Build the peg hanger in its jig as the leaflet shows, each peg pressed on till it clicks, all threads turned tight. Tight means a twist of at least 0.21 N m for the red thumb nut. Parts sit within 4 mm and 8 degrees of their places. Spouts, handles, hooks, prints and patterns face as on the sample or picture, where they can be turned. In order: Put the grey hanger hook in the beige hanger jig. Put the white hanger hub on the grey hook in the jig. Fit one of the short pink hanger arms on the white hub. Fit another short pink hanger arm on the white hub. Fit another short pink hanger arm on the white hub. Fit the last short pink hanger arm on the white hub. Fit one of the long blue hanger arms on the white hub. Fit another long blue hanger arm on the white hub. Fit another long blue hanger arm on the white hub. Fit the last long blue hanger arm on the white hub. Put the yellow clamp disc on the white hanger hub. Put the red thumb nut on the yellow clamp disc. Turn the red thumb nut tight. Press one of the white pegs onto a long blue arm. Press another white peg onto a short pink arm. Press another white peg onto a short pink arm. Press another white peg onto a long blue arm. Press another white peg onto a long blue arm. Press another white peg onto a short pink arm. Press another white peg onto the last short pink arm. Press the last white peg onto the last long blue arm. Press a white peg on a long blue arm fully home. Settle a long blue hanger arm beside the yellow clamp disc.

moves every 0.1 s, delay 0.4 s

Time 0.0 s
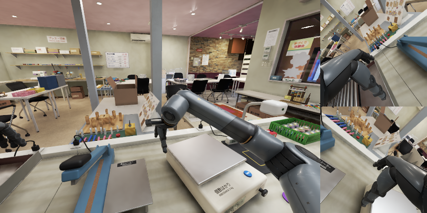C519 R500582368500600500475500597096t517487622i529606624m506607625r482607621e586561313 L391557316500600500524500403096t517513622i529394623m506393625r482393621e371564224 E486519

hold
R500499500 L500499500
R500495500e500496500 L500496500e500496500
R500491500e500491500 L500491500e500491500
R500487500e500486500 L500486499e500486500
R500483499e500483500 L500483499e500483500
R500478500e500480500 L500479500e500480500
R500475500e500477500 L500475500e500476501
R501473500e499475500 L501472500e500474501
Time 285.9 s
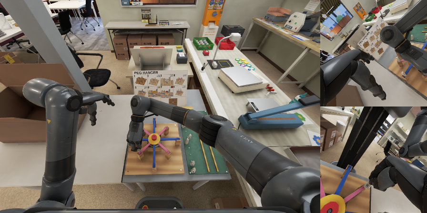C549 R472647312498598481479481404000t517539623i524549623m506558625r486543556e545588302 L437602333500600500466500406096t517513622i529394623m506393625r482393621e419619251 E500549

hold
R501503499498502499500
R503506499497503499500
R502507500
R501506500
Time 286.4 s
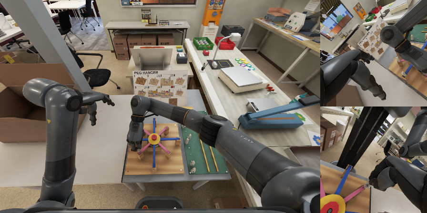C549 R472647312498598481479481404000t517539623i524549623m506558625r486543556e545588302 L437602333500600500466500406096t517513622i529394623m506393625r482393621e419619251 E500549

R499503499
R498501498
R501501498t505533483i499485493m500476486r500500501
R503501499t504531484i499487493m500477486
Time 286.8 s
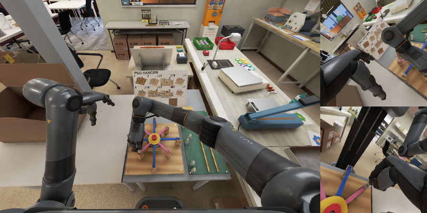C549 R473649312498598478476478405000t517539623i524549623m506558625r486543556e545589301 L437602333500600500466500406096t517513622i529394623m506393625r482393621e419619251 E500549

R503501502
R501501504t505535481i499485492m500475485
R499501503t506538478i499483491m500474484
R497501501t506540476i499482490m500473483
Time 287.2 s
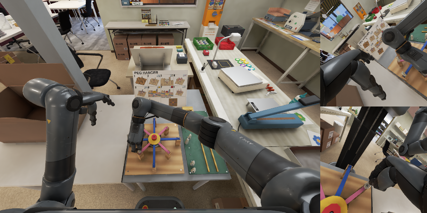C549 R473650312498598478476479405000t517539623i524549623m506558625r486543556e545589301 L437602333500600500466500406096t517513622i529394623m506393625r482393621e419619252 E500549

R497501499t506537479i499483491m500474484
R499502497t507540476i499481490m500472483
R501504498
R502506500m500472482
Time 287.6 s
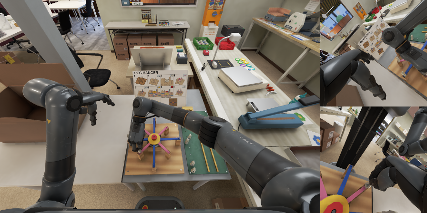C549 R473650313498598478476478405000t517539623i524548623m506557625r486543556e544589301 L437602333500600500466500406096t517513622i529394623m506393625r482393621e419619252 E500549

hold
hold
hold
hold
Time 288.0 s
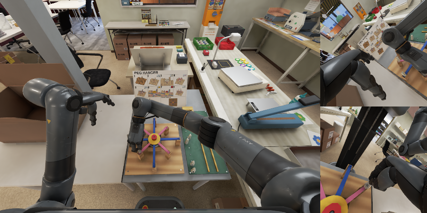C549 R473650312498598478476478405000t517539623i524548623m506557625r486543556e544589301 L436602333500600500466500406096t517513622i529394623m506393625r482393621e419619252 E500549

hold
R500511501
R500517501
R501515500
Rt507541474m500474485
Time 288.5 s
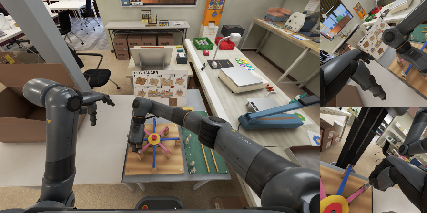C549 R473650312498598478476478405000t517539623i524548623m506557625r486543556e544589301 L436602333500600500466500406096t517513622i529394623m506393625r482393621e419619252 E500549

R501509501
R501505501
R500501500
R500498500
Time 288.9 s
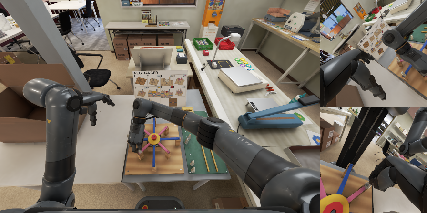C549 R472652313498598478477478405000t516539622i524548623m506558625r486543556e543589302 L436602334500600500466500406096t517513622i529394623m506393625r482393621e419619252 E500549

hold
R500498500t507540476m500474485
Rt506534482i499485492m500477488r500500499
Rt505531484i499487493m500479489
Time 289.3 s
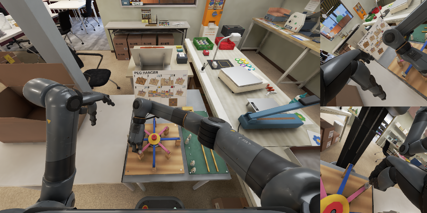C549 R473651312498598478476478405000t516540622i524548623m506558626r486543556e544589301 L437602333500600500466500406096t517513622i529394623m506393625r482393621e419619252 E500549

hold
Rt505532484
hold
hold
R500501500t502517494i499493497m500489495
